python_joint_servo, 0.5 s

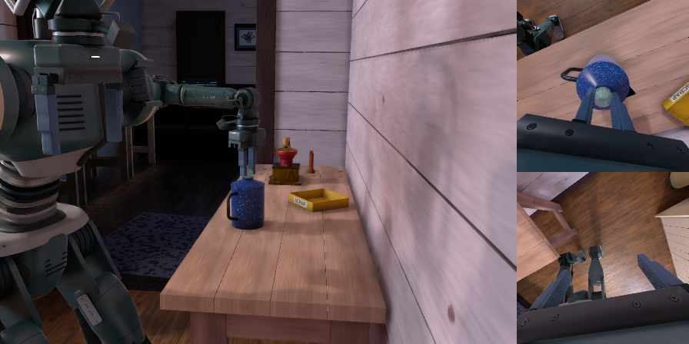R joints -14 129 35 123 -50 82 -133, 331 -253 364, 0 0 -100, 0 -100 0, 110. L joints 101 116 -104 118 -96 88 -16, 235 523 164, 1 0 -100, 31 95 0, 25. Torso joints 382. Base. Camera 790 -777 460, -36 91 -21, 93 37 1
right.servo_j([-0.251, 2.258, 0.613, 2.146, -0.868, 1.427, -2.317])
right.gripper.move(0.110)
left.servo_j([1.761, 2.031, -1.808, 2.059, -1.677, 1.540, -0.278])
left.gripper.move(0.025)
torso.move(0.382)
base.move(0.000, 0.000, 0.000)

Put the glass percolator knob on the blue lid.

right.servo_j([-0.253, 2.261, 0.614, 2.145, -0.867, 1.424, -2.316])
left.servo_j([1.742, 2.025, -1.818, 2.050, -1.681, 1.517, -1.393])
left.gripper.move(0.000)
torso.move(0.383)
